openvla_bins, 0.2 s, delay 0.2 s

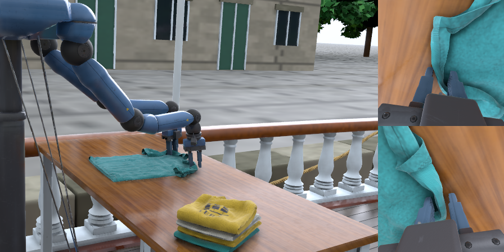R 30 178 2120, 6 98 21, 98 -9 15, 28. L -83 128 2333, 2 96 27, -70 21 -68, 28. Base. Camera 612, 6 -98 -20

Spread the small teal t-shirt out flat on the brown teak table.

137 129 129 128 129 122 77 135 127 134 134 129 124 76 128 128 128
